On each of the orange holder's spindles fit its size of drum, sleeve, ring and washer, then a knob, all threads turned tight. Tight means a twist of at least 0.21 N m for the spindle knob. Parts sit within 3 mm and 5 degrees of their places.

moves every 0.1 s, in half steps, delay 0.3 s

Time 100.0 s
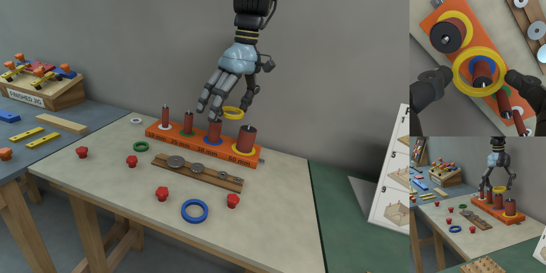C529 R530552395500600500417500445067t500455676i530595676m500546678r470595676e489418306

R512512501
hold
R498500500
hold
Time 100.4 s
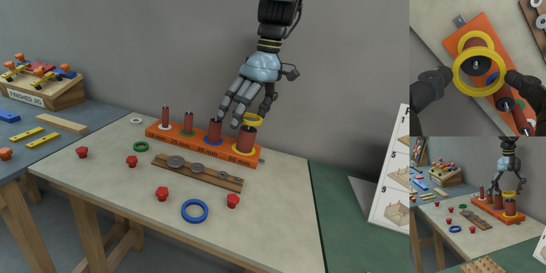C529 R543556395500600500418499443067t500455676i530595676m500546678r470595676e497426306

hold
R502508504
R503520506
R503530506e516520504
R502530502e516518502
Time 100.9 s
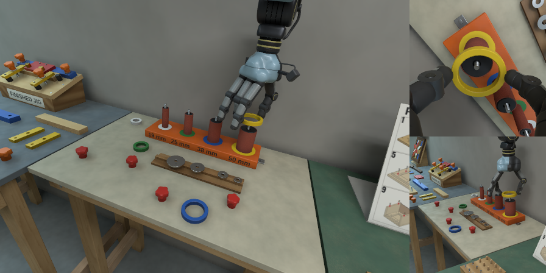C529 R543556395500600500418500443067t500455676i530595676m500546678r470595676e497426307

R500524498e510512501
R498520500e503508504
R498518500
R500516500
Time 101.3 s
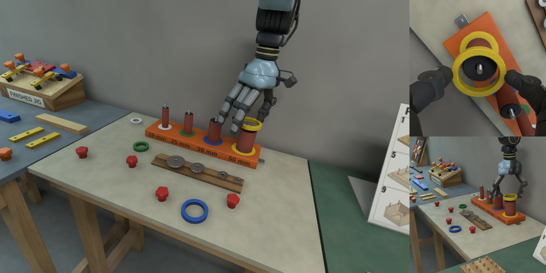C529 R543561396500600500418500443067t500455676i530595676m500546678r470595676e499430308

R500510500
hold
hold
hold
